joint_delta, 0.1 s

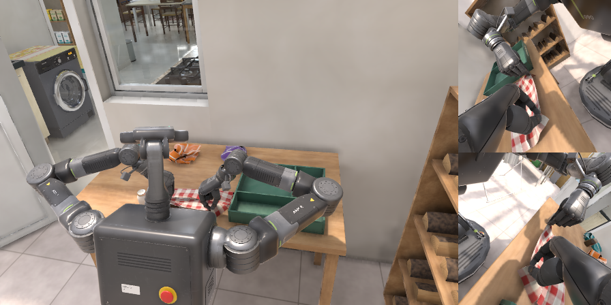R joints 107 45 -74 126 105 -67 -11, 393 -52 813, 0 -1 -100, -4 100 -1, 0, tips 16 42 123, 17 56 124, 6 45 63, -10 43 56, -22 42 51. L joints 117 61 -82 129 114 -64 -18, 393 123 830, 0 0 -100, -7 100 0, 0, tips 16 -39 123, 17 -53 124, 7 -45 63, -10 -43 56, -22 -42 51. Torso joints 91. Base. Camera -451 -347 1605, 82 21 -53, 20 -98 -6

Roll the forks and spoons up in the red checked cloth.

R511491510479518486493500t503524488i504476488m500500500r500500500l500500500 L506487508473513485491500t503473487i505523488m500500500r500501501l500500500 B500500500
